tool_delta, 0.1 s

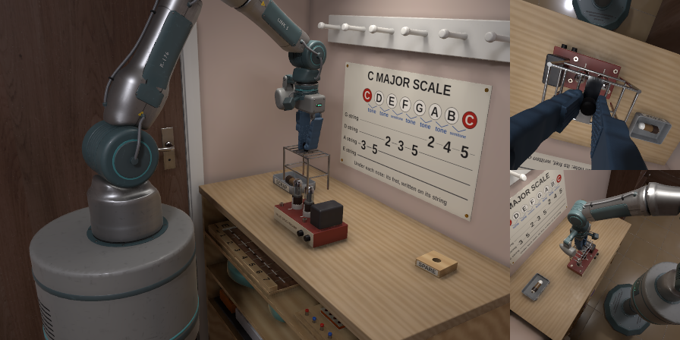R 137 378 1257, 0 100 1, -47 -1 88, 18. Base. Camera 1483, 0 34 94, 100 1 0

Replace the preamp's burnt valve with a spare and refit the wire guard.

R505500544500501500482 B500500500
